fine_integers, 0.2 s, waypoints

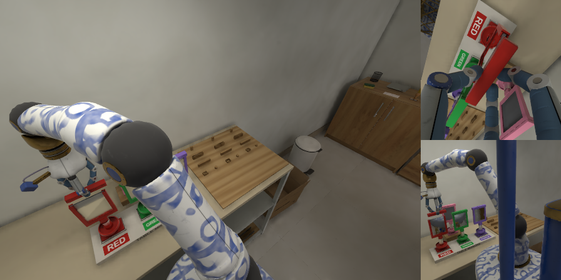R 505 221 1143, -3 0 -100, 100 -1 -3, 20, tips 0 -21 147, 13 10 145, -14 10 145. Base. Camera 9 101 1618, 62 -45 -65, -59 -81 0
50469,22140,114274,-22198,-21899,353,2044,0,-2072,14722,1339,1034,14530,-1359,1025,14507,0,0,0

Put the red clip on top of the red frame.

50264,22430,113951,-21918,-21816,420,590,0,-1189,14374,987,510,14285,-1015,523,14289,2,17,0
